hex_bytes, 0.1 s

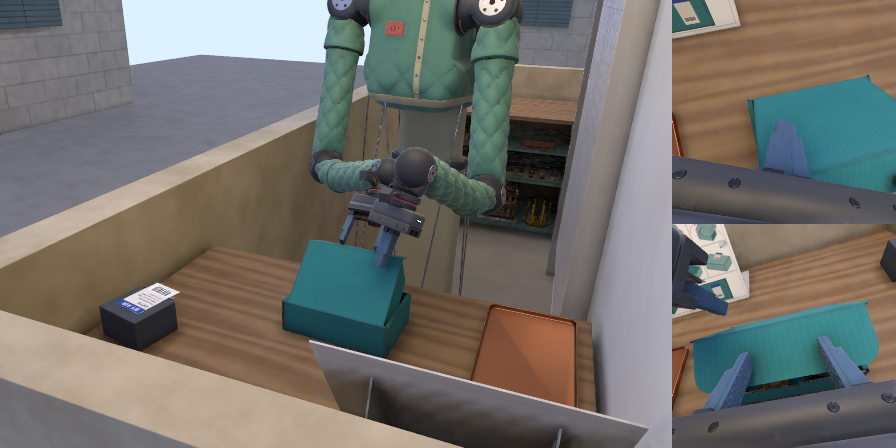R 67 530 1153, -35 53 -77, -91 0 41, 74. L 104 519 1032, -33 89 -32, -66 2 75, 0. Base. Camera 709, 1 39 92, 100 -2 0

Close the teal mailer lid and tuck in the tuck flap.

8008008008008008005318698B389E78D7858ABFFF800800800
